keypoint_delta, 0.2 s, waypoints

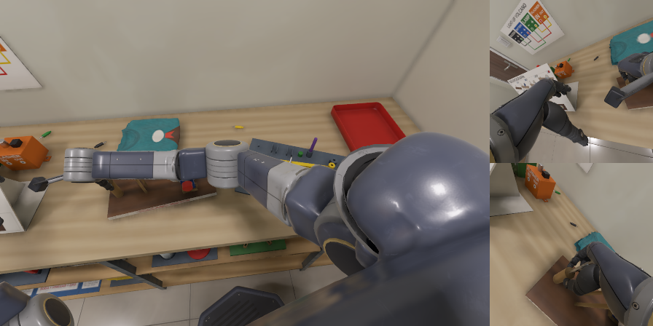R -418 575 353, -6 100 -3, -50 0 87, 11, tips 13 28 124, 17 64 126, 6 45 70, -10 41 63, -22 40 56. L -525 416 214, 0 100 0, 57 0 -82, 96, tips 15 12 123, 21 -106 124, 4 -106 125, -13 -107 122, -28 -104 102. Base. Camera 674, 0 80 60, 100 0 0

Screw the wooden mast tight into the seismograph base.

R500500499495499511507499491t505505499i499496499m500500499r500500500l500500500 L500500500 B500500500
